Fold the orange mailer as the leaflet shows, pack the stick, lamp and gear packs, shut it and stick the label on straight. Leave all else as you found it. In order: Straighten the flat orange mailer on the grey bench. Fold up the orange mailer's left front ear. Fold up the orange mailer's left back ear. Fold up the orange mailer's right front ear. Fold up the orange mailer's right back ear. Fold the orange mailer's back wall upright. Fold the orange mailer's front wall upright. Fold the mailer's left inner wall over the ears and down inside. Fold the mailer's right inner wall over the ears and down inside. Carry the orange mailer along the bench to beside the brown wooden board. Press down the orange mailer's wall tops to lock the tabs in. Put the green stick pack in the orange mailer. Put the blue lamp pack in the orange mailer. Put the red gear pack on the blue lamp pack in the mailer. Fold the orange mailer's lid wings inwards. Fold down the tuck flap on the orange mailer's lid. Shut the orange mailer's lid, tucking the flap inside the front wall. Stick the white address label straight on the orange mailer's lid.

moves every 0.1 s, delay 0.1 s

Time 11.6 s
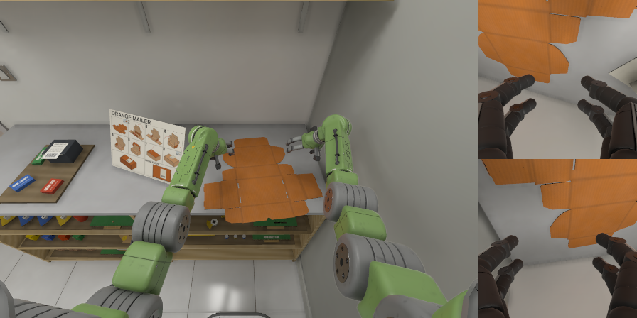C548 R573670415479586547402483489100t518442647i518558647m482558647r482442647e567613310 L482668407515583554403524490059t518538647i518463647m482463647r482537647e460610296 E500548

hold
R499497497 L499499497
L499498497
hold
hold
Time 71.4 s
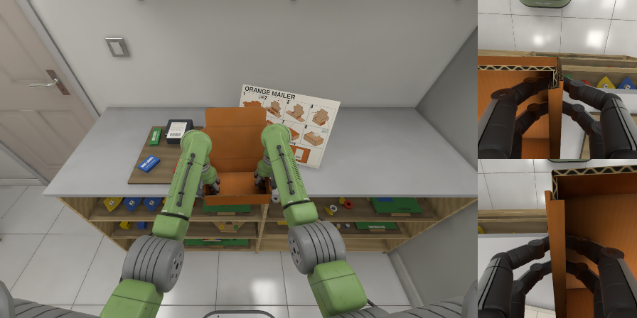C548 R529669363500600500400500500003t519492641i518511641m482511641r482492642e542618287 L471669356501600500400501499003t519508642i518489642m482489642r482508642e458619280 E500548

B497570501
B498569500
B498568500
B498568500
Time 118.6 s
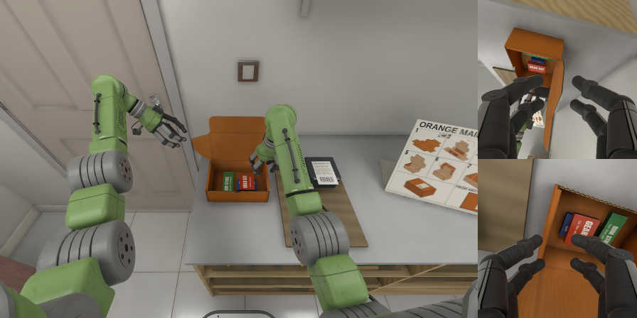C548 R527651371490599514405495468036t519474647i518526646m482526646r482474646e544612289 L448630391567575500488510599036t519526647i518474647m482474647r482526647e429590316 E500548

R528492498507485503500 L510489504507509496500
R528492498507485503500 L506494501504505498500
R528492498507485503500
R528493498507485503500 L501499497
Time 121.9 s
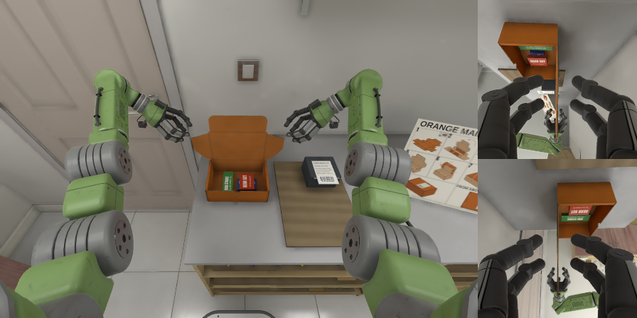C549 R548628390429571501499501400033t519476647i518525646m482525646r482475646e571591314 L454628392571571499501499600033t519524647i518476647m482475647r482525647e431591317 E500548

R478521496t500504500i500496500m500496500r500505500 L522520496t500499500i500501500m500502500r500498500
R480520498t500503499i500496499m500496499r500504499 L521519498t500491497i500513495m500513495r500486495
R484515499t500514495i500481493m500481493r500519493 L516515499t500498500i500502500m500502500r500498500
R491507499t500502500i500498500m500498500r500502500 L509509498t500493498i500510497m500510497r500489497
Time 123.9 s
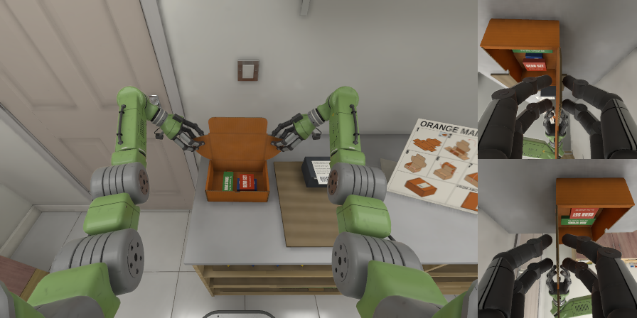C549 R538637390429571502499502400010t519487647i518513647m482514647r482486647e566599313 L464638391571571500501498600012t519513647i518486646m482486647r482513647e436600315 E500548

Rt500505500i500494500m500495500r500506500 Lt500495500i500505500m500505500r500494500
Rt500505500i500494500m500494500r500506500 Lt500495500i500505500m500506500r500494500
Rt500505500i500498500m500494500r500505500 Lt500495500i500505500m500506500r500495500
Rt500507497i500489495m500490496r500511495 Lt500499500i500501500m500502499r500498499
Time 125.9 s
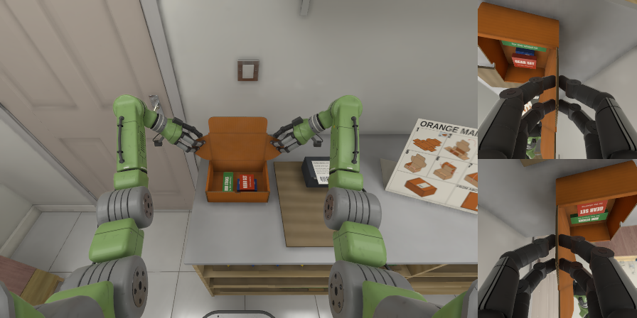C548 R537638388432571519473501404000t519495646i518506646m482506646r482495646e564610302 L464638389568571517476499597000t519505645i518493645m482493646r482505646e438611305 E500548

R497500493500517501500 L503499493500483500500
R496500493500518501500 L504499493500483499500
R495499493500518500500 L505499493500482499500
R495499493500518500500i500457465 L505499493500482500500
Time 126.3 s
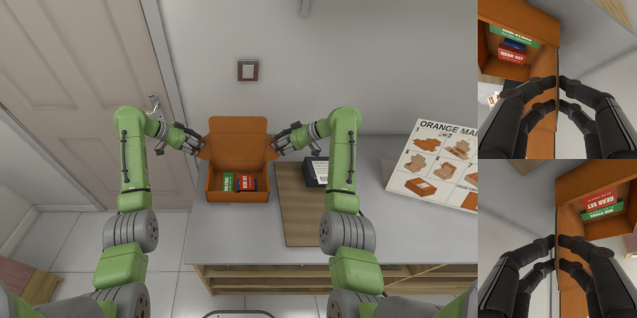C548 R536638386441571538446500416000t519494646i518506646m482506646r482495646e559621289 L466638387560571536448500586000t519505645i518493645m482493646r482505646e442622292 E500548

R495499493500517500500 L505499493500482500500
R494500493500517500500 L506500493500482499500
R494500494500518501500 L506500494500483499500
R493499494500518501500 L506499494500483500500
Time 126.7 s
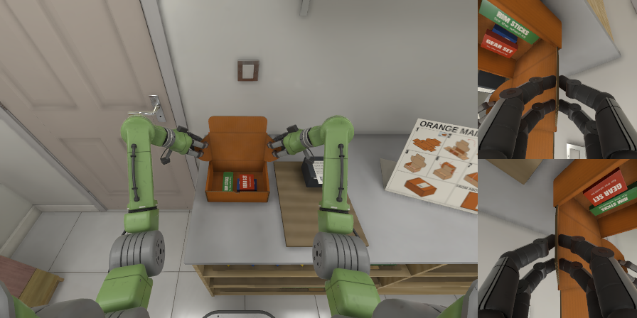C548 R535638384452571551428500431000t519494646i518506646m482506646r482494646e556625283 L467638385550571550429500571000t519505645i518493645m482493646r482505646e445627285 E500548

R493499495500518500500 L507499495500482500500
R493500496500517500500 L508499495501482500500
R492500496500517500500 L508499495501483500500
R492500496500518500500 L508500496500483499500
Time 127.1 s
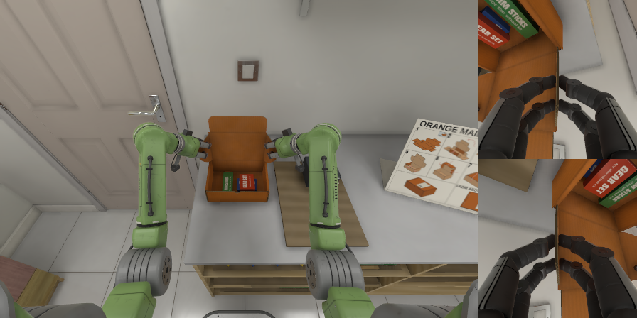C548 R533637383467571562412500453000t519494645i518506646m482506646r482494646e551628275 L469638384534571561413500549000t519505645i518493645m482493646r482505646e450631278 E500548

R492499496500518500500 L508500497500483499500
R492500497500517500500 L508499497500482500500
R492500497500517500500 L508499497500482500500
R491500498500518500500 L508499498500483500500
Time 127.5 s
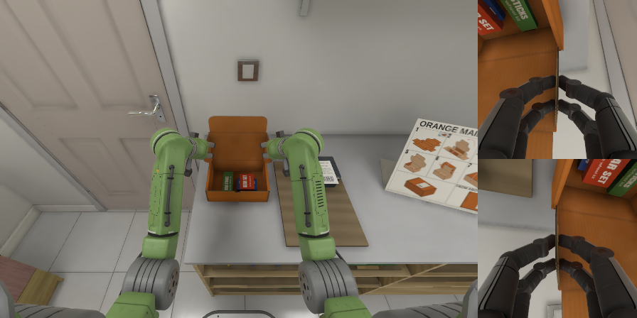C548 R530637382485571569403500478000t519494645i518506646m482506646r482494646e547630271 L472638383517571568403500525000t519505645i518493645m482493646r482505646e454632274 E500548

R491500499500518500500 L509500499500483500500
R492500498501517500500 L509500498501483500500
R492500497502516501500 L508500497502484500500
R494503493505511501500 L506503493505489499500
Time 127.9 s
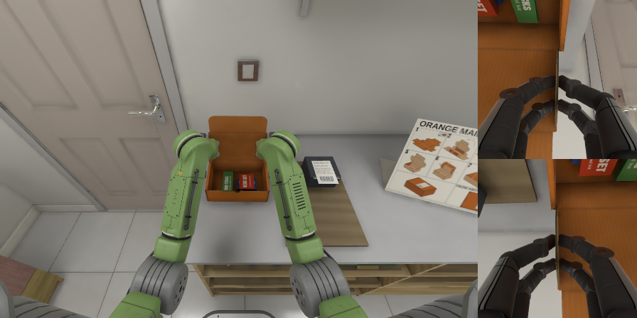C548 R527637381506570571400500508000t519494645i518506646m482506646r482494646e542630271 L475638382496570571400500495000t519505645i518493645m482493646r482505646e460632273 E500548

R497507488511504500500 L503507488511496499500
R499510484516499500500 L500509484516501500500
R500511482518497499500 L500509482518502501500
R500512483518498499500 L500511483518502501500
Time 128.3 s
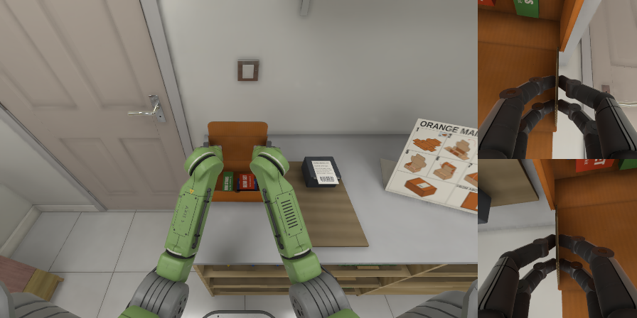C548 R527640377510556582401498513000t519494645i518506646m482506646r482494646e545637257 L475640378493557582401502490000t519505645i518493645m482493646r482505646e457640258 E500548

R500514486518499500500 L500513485518501500500
R500516487518499500500 L500515487518500500500
R500516487518500500500 L500515488518500500500
R500516488518500499500 L500515488519501500500
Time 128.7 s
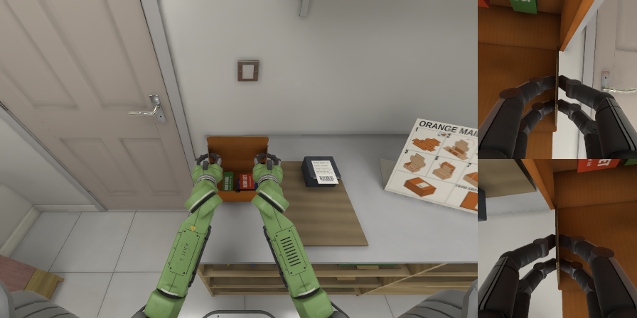C548 R527644372509533594401495511000t518494645i518506646m482506646r482495646e550644242 L475645372493533594401505491000t519505645i518493645m482493646r482505646e451646243 E500548

R501518488518498499500 L499516488519502501500
R501517490517498499500 L499516489517502501500
R501516491515498498500 L499514491515502501500
R500512494511498499500 L500511494511502501500
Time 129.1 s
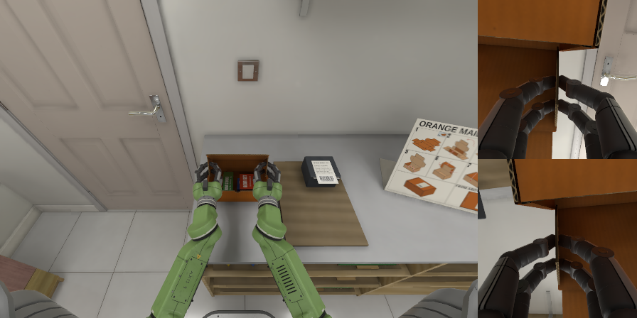C548 R527650367508508599400495508000t518494645i518506646m482506646r482495646e554649234 L475651368495508600400505495000t519505645i518493645m482493646r482505646e447650234 E500548

R499507497
R499503499502500500500
hold
hold
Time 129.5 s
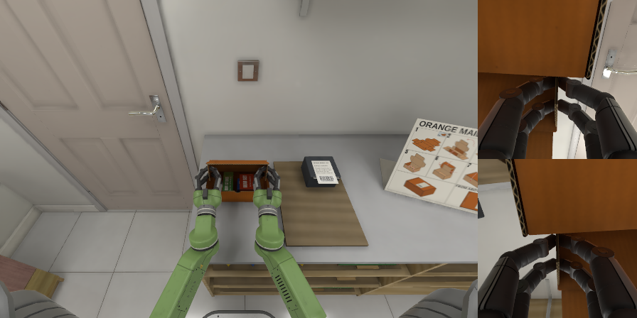C548 R527652366506500600400495506000t518494645i518506646m482506646r482494646e554650233 L475653367497501600400505497000t519505645i518493645m482493646r482505646e447651233 E500548

L501499500
Rt500516491i500475486m500475485r500525485
Rt500499500i500499500m500499500r500501500
Ri500501500m500501500r500499500
R500501500t500499500i500501500m500501500
Rt500500499i500502499m500502499r500500499
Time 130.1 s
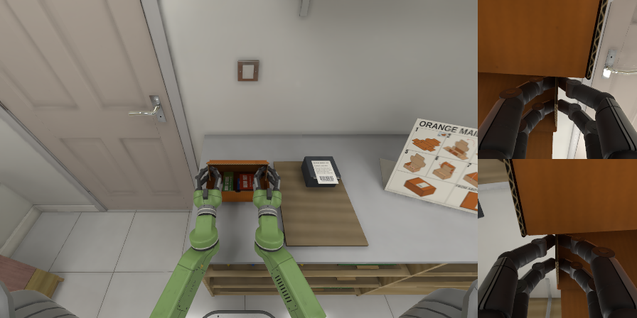C548 R527652366506500600400495506001t518491646i518508646m482508646r482491647e554650233 L475653367497501600400505497000t519505645i518493645m482493646r482505646e447651233 E500548

Rt500499499i500502499m500502499r500499499
Rt500492500i500509500m500509500r500491499
Rt500487500i500511501m500511501r500488499
Rt500488500r500489500
Rt500494500r500495500
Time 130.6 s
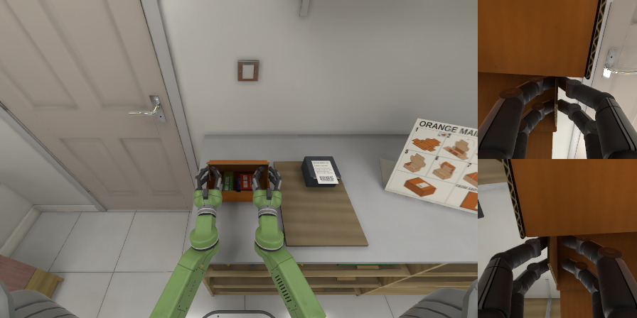C548 R527653366506500600400495506021t518480646i518517646m482517646r482482646e554650233 L475652367497501600400505497000t519505645i518493645m482493646r482505646e447651233 E500548

Rt500501501r500500501
hold
Rt500503500
hold
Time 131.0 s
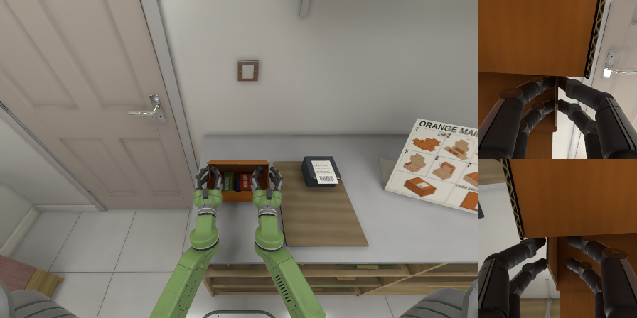C548 R527653366506500600400495506024t518480647i518520647m482520647r482480647e554650233 L475653367497501600400505497000t519505645i518493645m482493646r482505646e447651233 E500548

hold
Lr500458465
hold
R500500500
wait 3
R500499489t500494500i500506500m500506500r500494500
R499499477t500489500i500511500m500512500r500489500
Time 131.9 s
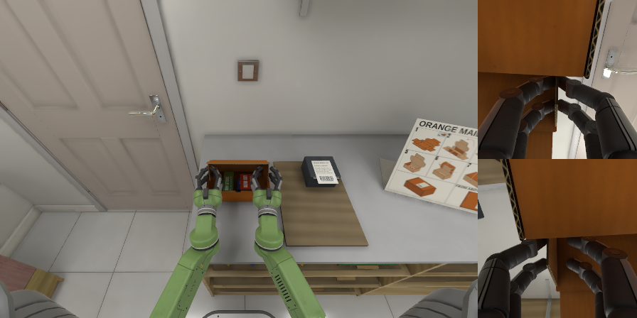C548 R527653366506500600400495506024t518480646i518520647m482520647r482480647e554650234 L475653367497501600400505497000t519505645i518493645m482493646r482505646e447651233 E500548

R499498467t500485500i500516500m500516500r500484500
R500497462500499499500t500488500i500513500m500513500r500487500
R501493467498498494500
R503489474496498488500
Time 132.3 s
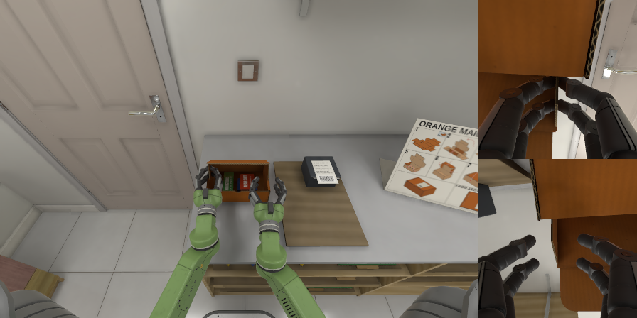C548 R526652352505501600400497505056t518464646i518536647m482536647r482464647e561648224 L475653367497501600400505497000t519505645i518493645m482493646r482505646e447651233 E500548

R504487478495497485500
R504485480495497484500
R502484482494497484500
R500483484494497484500
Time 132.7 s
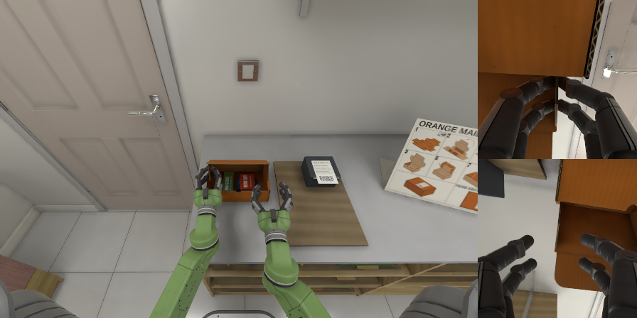C548 R528646342502509600402520500059t518462646i518537647m482538647r482462647e567642216 L475653367497501600400505497000t519505645i518493645m482493646r482505646e447651233 E500548

R498482488495497484500
R495482491496496484500
R492481495497496483500
R489480498497496483500
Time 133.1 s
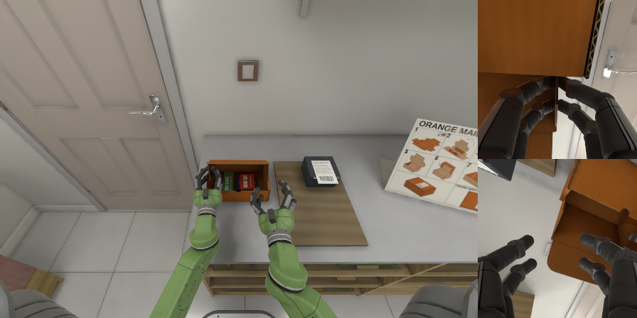C548 R526639337500516599410542493059t518462646i518537647m482538647r482462647e571637213 L475653367497501600400505497000t519505645i518493645m482493646r482505646e447651233 E500548

R487479500497496483500e497502515 Le500499500
R485479501497496483500e494505518
R485479502497496483500e491504519
R485478502497496484500e489502520
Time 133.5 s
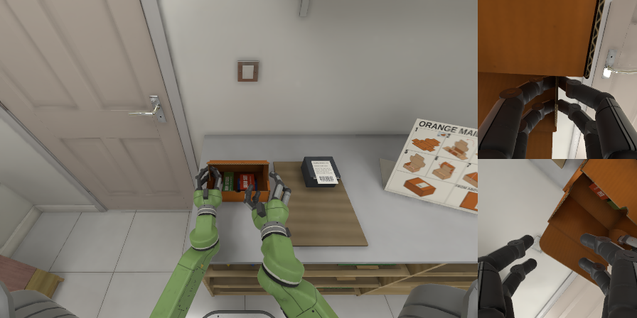C548 R520629338499522598427566484059t518462646i518538647m482538647r482462647e569638221 L475653367497501600400505497000t519505645i518493645m482493646r482505646e447650233 E500548

R485479501497496484500
R485479501497496483500
R485479502497496483500
R485480503497496484500
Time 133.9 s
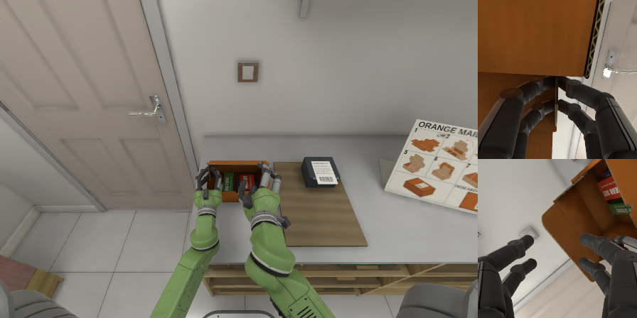C548 R513621339499527596447581477059t518462646i518538647m482538647r482462647e563638230 L475653367497501600400505497000t519505645i518493645m482493646r482505646e447651233 E500548

R485482505497497484500
R483484507497496484500
R478484512496496485500
R473485518496495486500
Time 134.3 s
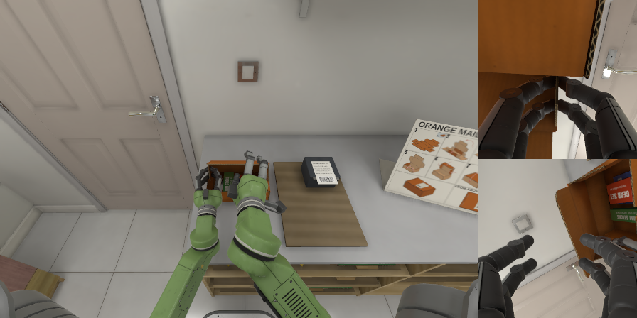C548 R505614342501532595469590470059t518462646i518538647m482538647r482462647e552636241 L475653367497501600400505497000t519505645i518493645m482493646r482505646e447651233 E500548

R469487524495494486500
R467489527495494485500
R468491526496494486500
R472496523496495488500
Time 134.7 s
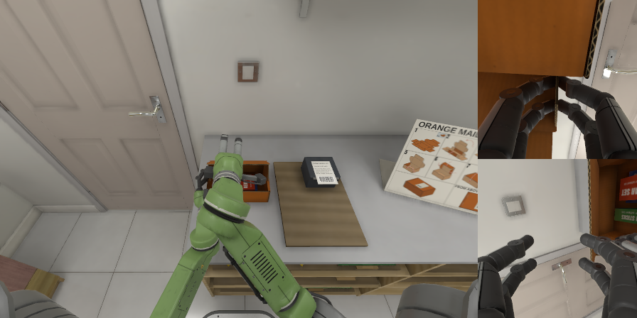C548 R493609352501538592490592462059t518462646i518538647m482538647r482462647e540632251 L475653367497501600400505497000t519505645i518493645m482493646r482505646e447651233 E500548

R483506515498497493500
R494516505
R499520494505499500500
R501520485510500500500
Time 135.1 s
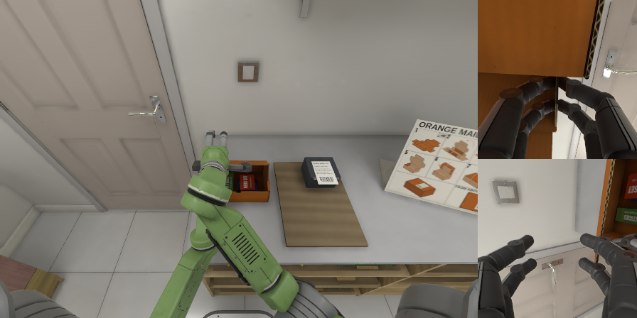C548 R487613358501540592500592460059t518462646i518538647m482538647r482462647e534630258 L475653367497501600400505497000t519505645i518493645m482493646r482505646e448651233 E500548

R501521482514500500500
R501523484515500500500i500502500
R501524487514500500500i500504500m500504500
R501522491512500500500i500506500m500506500
